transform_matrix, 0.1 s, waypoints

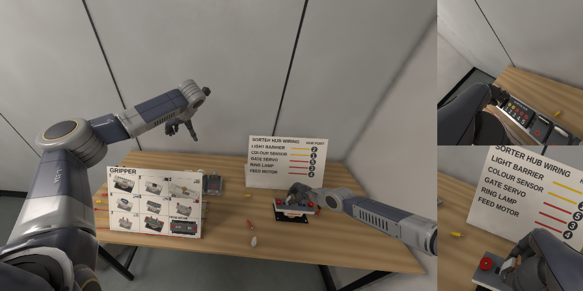R 604 -202 119, -2 32 -95, 100 9 1, 2, tips 15 35 124, 16 60 125, 6 44 63, -10 43 55, -22 42 50. L 636 284 383, 13 -8 -99, -36 -93 3, 96, tips 15 12 123, 21 -106 124, 4 -106 125, -13 -107 122, -28 -104 102. Base. Camera 120 19 755, 77 18 -61, 22 -98 0
right matrix: -0.090 0.996 -0.018 0.604 0.942 0.091 0.323 -0.202 0.324 0.012 -0.946 0.119; gripper: 0.002; thumb: 0.015 0.035 0.124; index: 0.016 0.060 0.125; middle: 0.006 0.044 0.063; ring: -0.010 0.043 0.055; little: -0.022 0.042 0.050
left matrix: 0.923 -0.362 0.133 0.636 -0.353 -0.932 -0.082 0.284 0.154 0.029 -0.988 0.383; gripper: 0.096; thumb: 0.015 0.012 0.123; index: 0.021 -0.106 0.124; middle: 0.004 -0.106 0.125; ring: -0.013 -0.107 0.122; little: -0.028 -0.104 0.102
base: 0.000 0.000 0.000

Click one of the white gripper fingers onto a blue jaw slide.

right matrix: -0.078 0.997 -0.025 0.605 0.944 0.082 0.320 -0.202 0.321 0.001 -0.947 0.122; gripper: 0.000; thumb: 0.017 0.052 0.117; index: 0.019 0.043 0.118; middle: 0.006 0.045 0.063; ring: -0.011 0.043 0.055; little: -0.021 0.041 0.051
left matrix: 0.923 -0.362 0.135 0.636 -0.353 -0.932 -0.083 0.284 0.155 0.029 -0.987 0.384
